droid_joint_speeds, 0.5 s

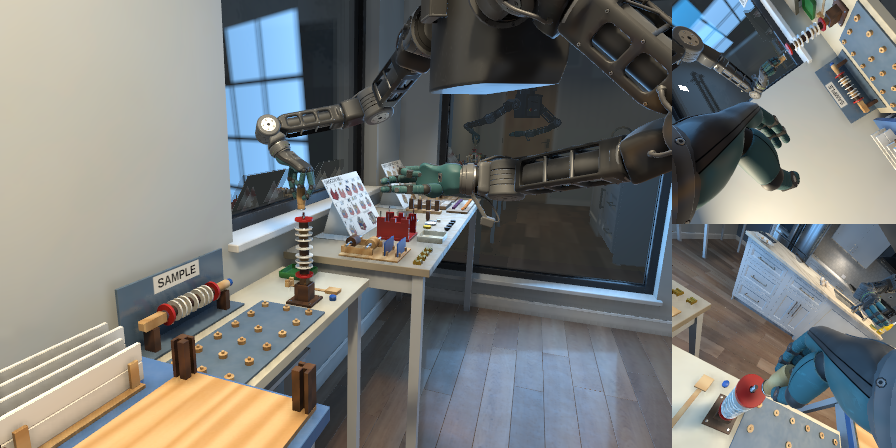R joints 16 59 -29 89 87 -106 -132, 358 -423 344, 0 0 -100, -84 54 0, 20, tips 16 28 124, 25 63 125, 7 63 125, -10 43 56. L joints -44 35 -57 125 -126 -45 21, 188 42 430, 97 23 -2, -23 97 -1, 45, tips 15 -17 124, 24 -77 126, 7 -77 125, -10 -40 66. Torso joints 674. Base. Camera 414 939 557, -12 -97 -22, -99 12 0

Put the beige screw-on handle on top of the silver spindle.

[-0.05, 0.03, 0.01, -0.04, 0.00, 0.03, -0.08, 0.95, 0.000, 0.000, 0.000, 0.000, 0.000, 0.000, 0.000, 0.000, 0.000, 0.000, 0.000, 0.000, 0.00, 0.00, 0.00, 0.00, 0.00, 0.00, 0.00, 0.53, 0.000, 0.000, 0.000, 0.000, 0.000, 0.000, 0.000, 0.000, 0.000, 0.000, 0.000, 0.000, 0.000, 0.000, 0.000, 0.000]
